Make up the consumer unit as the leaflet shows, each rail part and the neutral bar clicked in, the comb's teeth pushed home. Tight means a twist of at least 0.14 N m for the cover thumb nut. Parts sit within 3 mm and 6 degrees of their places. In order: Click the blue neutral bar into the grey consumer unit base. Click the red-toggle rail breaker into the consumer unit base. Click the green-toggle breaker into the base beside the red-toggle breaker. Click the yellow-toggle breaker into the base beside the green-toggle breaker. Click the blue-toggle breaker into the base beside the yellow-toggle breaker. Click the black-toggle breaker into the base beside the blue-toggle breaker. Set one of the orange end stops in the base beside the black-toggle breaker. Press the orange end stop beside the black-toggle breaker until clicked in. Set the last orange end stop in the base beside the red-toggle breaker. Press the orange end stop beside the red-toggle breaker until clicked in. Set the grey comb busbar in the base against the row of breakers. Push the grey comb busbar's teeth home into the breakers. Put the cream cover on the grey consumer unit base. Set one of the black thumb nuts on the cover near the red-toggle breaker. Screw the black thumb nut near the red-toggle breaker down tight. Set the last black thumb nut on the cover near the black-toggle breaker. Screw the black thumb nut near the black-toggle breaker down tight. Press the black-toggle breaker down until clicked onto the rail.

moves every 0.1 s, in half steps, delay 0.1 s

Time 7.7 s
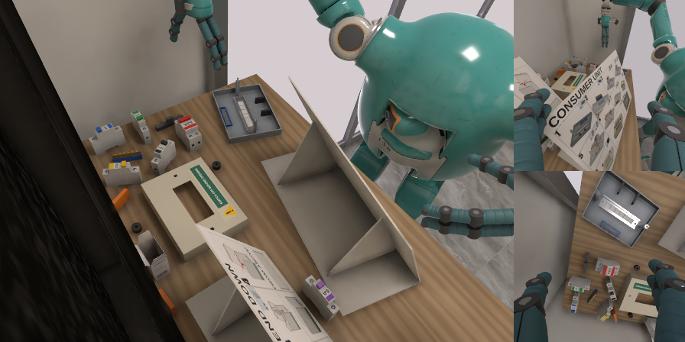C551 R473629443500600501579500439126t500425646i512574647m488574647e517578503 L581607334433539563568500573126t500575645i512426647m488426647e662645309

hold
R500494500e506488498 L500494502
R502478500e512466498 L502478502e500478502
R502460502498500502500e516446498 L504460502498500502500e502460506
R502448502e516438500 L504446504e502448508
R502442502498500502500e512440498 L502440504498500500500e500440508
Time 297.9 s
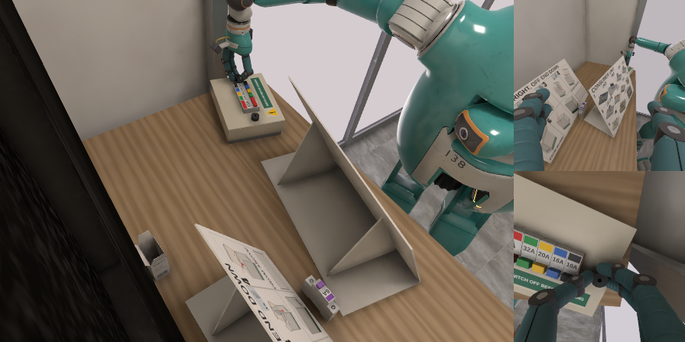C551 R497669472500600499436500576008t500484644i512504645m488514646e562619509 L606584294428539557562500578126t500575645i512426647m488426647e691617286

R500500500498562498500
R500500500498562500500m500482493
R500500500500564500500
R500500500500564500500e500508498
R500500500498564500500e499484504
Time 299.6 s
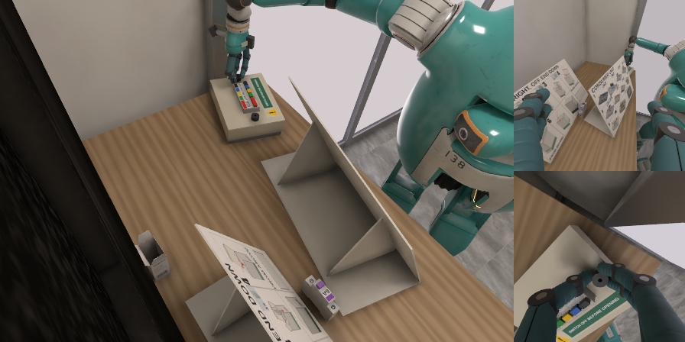C551 R497669473500600500537500593012t500482645i512506646m488517647e561620509 L606584294428539557562500578126t500575645i512426647m488426647e691617285

R500500498t500497500i500515500m500504499
Rt500499501i500517501m500502500
R500496500500486500500i500510501
R500492500500460500500i500503501
R500488500500430502500i500498500e499476506
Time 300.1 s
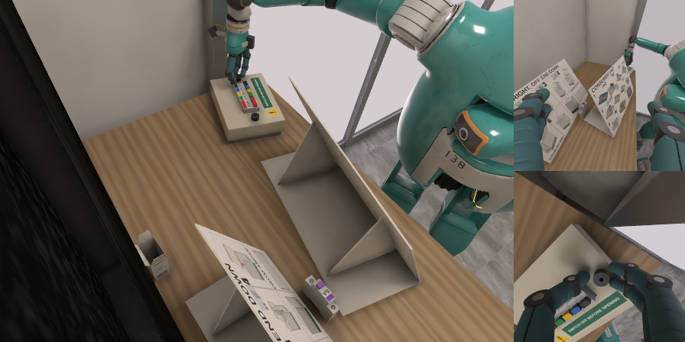C551 R497669473500600499533500595025t500479645i512522646m488521646e561620509 L606584294428539557562500578126t500575645i512426647m488426647e691617285

R502490498502402502500i500498500
R502494498502388502500
R502498498500386500500
R502498498500384502500
R502500498500382502500
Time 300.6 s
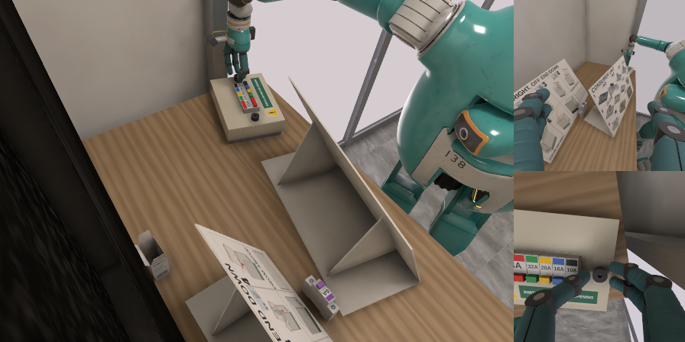C551 R497667473500600500446501584024t500479645i512521646m488521646e561614510 L606584294428539557562500578126t500575645i512426647m488426647e691617286

R504500501500382502500
R504500503502384502500
R502502502502384502500
R502506500500382500500e500482502
R502510502500396500500t500504500i500496500m500496500e500498500
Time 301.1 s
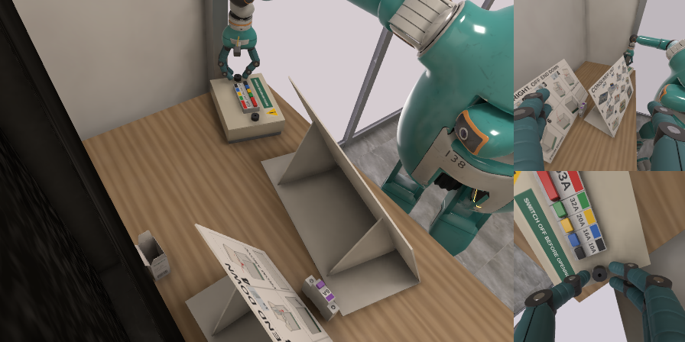C551 R498667473500600500401500489024t500479645i512521646m488521646e562611511 L606584294428539557562500578126t500575645i512426647m488426647e691617286

R502512502500422500500e504522499
R500510500500466500500t500504500i500496500m500495500e502524498
R500506500500520500500t500504500i500496500m500495500
R498500498500554500500t500499500i500496500m500495500
R498500498500562500500t500499500i500496500m500495500
